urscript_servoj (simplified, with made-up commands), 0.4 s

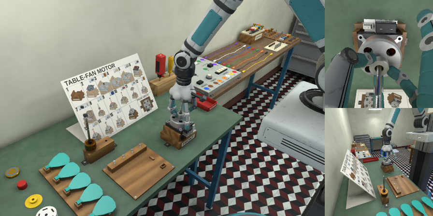R joints -13 36 115 -3 29 -20, 517 104 138, 0 -2 -100, 81 59 -1, 27, tips 0 -21 146, 90 -29 145, 12 18 146, -14 17 147, -95 -31 143. Torso joints 798. Base. Camera 4 819 761, 54 -62 -57, -74 -68 4
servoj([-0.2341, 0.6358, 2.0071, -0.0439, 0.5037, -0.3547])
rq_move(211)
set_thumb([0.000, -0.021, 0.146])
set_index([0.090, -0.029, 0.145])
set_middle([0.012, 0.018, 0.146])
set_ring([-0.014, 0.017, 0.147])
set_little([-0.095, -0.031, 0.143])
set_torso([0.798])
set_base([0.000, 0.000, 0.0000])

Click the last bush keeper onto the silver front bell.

servoj([-0.2348, 0.6479, 2.0038, -0.0447, 0.4957, -0.3528])
rq_move(236)
set_thumb([0.000, -0.006, 0.138])
set_index([0.089, -0.029, 0.145])
set_middle([0.004, 0.008, 0.140])
set_ring([-0.005, 0.006, 0.140])
set_little([-0.100, -0.033, 0.140])
set_base([0.000, 0.000, 0.0001])
